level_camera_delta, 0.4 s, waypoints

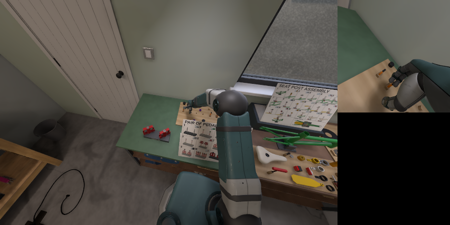R 175 740 602, 0 100 -5, -2 5 100, 36, tips 15 21 124, 23 72 125, 6 72 125. Base. Head 25 52. Camera 858, 0 79 62, 100 0 0

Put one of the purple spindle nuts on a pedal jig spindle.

R628557576507520500498t500501500i500499500m500499500 B500500500
